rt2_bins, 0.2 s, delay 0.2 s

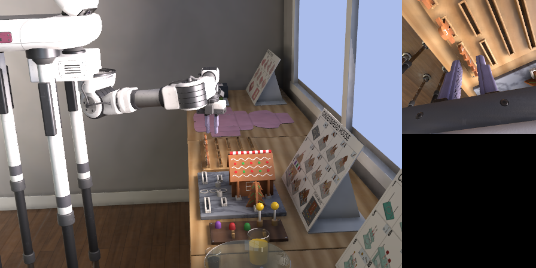R 638 206 937, 0 0 -100, 96 -27 0, 22. Base. Camera 589 -1731 1529, 0 95 -30, 100 -1 -4

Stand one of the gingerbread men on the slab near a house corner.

0 121 141 119 128 128 150 203 128 128 128
